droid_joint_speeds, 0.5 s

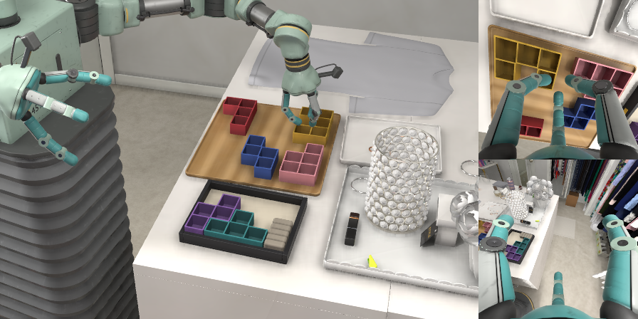R joints 6 108 38 144 -116 64 -25, 407 -264 440, 88 26 -39, 13 -93 -33, 142, tips 0 -82 147, 71 41 147, -71 41 147. L joints 84 56 -84 88 -133 101 -35, 568 394 90, 18 6 -98, 80 -59 11, 27, tips 0 21 146, 19 -11 147, -19 -10 147. Torso joints 427. Base. Camera 1025 -1025 1059, -33 73 -59, 91 41 -1

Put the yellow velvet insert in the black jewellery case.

[0.01, 0.00, 0.00, 0.00, 0.00, 0.01, 0.00, 0.00, 0.000, 0.000, 0.000, 0.000, 0.000, 0.000, 0.000, 0.000, 0.000, -0.01, -0.15, -0.09, -0.57, 0.18, 0.09, -0.47, 0.81, 0.000, 0.000, 0.000, 0.000, 0.000, 0.000, 0.000, 0.000, 0.000, 0.000, 0.000, 0.000, 0.000]
